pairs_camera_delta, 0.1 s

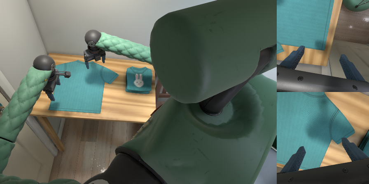R -255 -169 1248, -12 51 85, 85 -39 35, 91. L -430 -6 1083, -11 54 84, -9 83 -55, 88. Base. Camera 1139, 11 -53 -84

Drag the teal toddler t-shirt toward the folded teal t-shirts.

R: position x=-33 y=+2 z=+7 rotation rx=+0.6 ry=-0.7 rz=+0.5 grip=-5 | L: position x=-9 y=+7 z=+10 rotation rx=+1.4 ry=-5.2 rz=-7.8 grip=-4 | base forward=+0 left=+0 turn_left=+0.0
